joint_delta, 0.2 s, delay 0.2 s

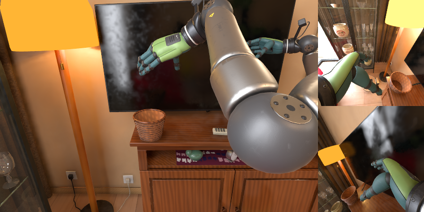R joints 31 19 -25 139 17 -72 82, 489 -28 1207, 42 82 -40, 90 -29 33, 96, tips 15 -12 123, 21 106 124, 4 106 125, -13 107 122, -28 104 102. L joints 0 80 25 129 48 -90 106, 477 462 1200, 60 -16 -79, -37 -92 -9, 96, tips 15 12 123, 21 -106 124, 4 -106 125, -13 -107 122, -28 -104 102. Camera -28 788 1303, 79 -50 -37, -54 -84 -3

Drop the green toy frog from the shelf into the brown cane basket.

L439450510462576606213500
